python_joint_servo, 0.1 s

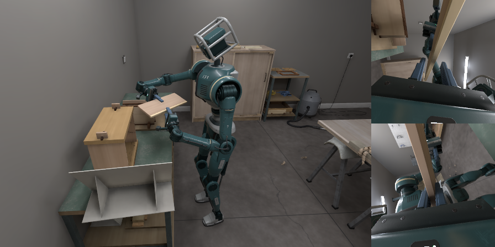R joints 68 35 -69 87 142 -82 7, 393 -23 311, -57 76 -30, 23 -20 -95, 12. L joints 0 15 -1 114 115 -74 8, 369 79 284, 8 -97 24, -23 21 95, 38. Torso joints 502. Base. Camera 522 1214 840, -20 -85 -49, -97 23 0
right.servo_j([1.183, 0.608, -1.199, 1.526, 2.487, -1.425, 0.114])
right.gripper.move(0.012)
left.servo_j([-0.001, 0.266, -0.010, 1.983, 2.009, -1.294, 0.133])
left.gripper.move(0.038)
torso.move(0.502)
base.move(0.000, 0.000, 0.000)

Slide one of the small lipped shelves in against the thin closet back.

right.servo_j([1.182, 0.608, -1.198, 1.525, 2.490, -1.425, 0.114])
right.gripper.move(0.000)
left.servo_j([0.017, 0.228, -0.073, 2.003, 1.948, -1.238, 0.151])
